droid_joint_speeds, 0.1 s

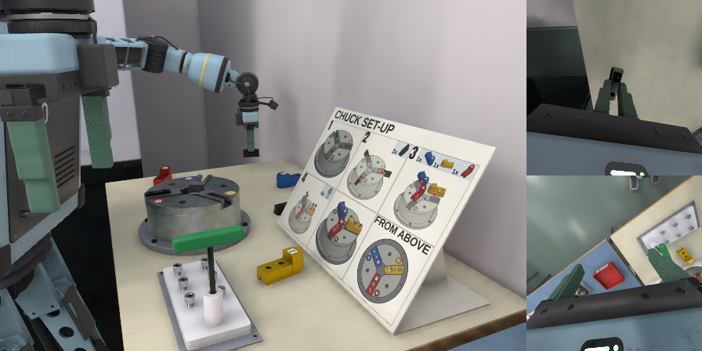R joints 4 113 16 125 -66 85 -142, 312 -387 300, 0 0 -100, 0 100 0, 110. L joints 99 74 -108 75 -85 71 8, 429 591 77, 1 0 -100, 13 -99 0, 13. Torso joints 509. Base. Camera 489 -750 413, -2 95 -31, 100 1 -2

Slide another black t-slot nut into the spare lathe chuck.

[-0.01, 0.01, 0.01, 0.00, 0.00, 0.00, 0.00, 0.00, 0.35, 0.28, 0.23, 0.98, -0.23, 0.53, -0.36, 1.00, 0.000, 0.000, 0.000, 0.00]
